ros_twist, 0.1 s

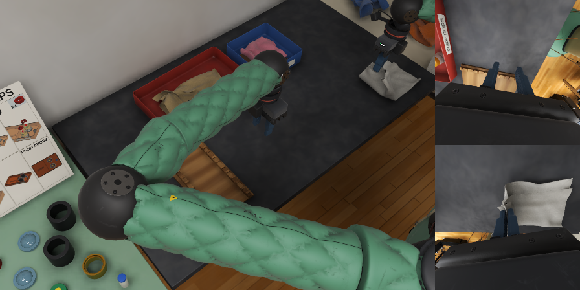R 601 -363 89, 0 16 -99, 10 -98 -16, 4. L 617 123 153, 0 0 -100, -100 0 0, 36. Base. Camera 106 683 1091, 46 -37 -81, -62 -78 0

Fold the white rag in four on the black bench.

right_twist: {linear: {x: -0.010, y: -0.053, z: -0.012}, angular: {x: 0.16, y: -0.01, z: 0.04}}
right_gripper: {position: 0.005}
left_twist: {linear: {x: -0.004, y: -0.003, z: 0.002}, angular: {x: 0.00, y: 0.00, z: 0.00}}
left_gripper: {position: 0.036}
cmd_vel: {linear: {x: 0.000, y: 0.000}, angular: {z: 0.00}}
